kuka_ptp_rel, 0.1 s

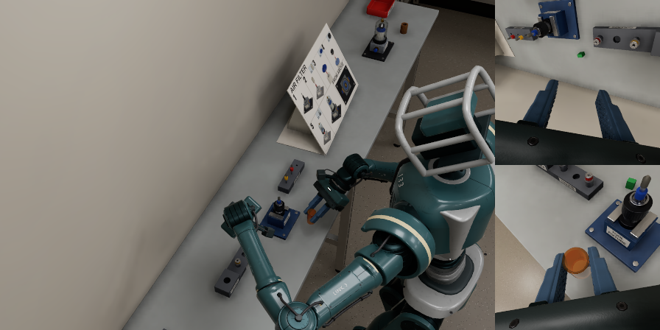R joints 24 11 -50 122 -149 80 1, 368 86 96, 31 65 -69, 90 -43 0, 27. L joints 81 79 -69 110 -73 70 -157, 459 300 236, 33 -47 -82, 19 88 -42, 48. Torso joints 457. Base. Camera -209 1053 1549, 44 -52 -74, -79 -61 -5

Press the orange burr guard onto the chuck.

R: PTP_REL {A1 1.64, A2 -1.01, A3 2.23, A4 0.22, A5 1.04, A6 2.64, A7 0.44}
R: GRIP(0.0)
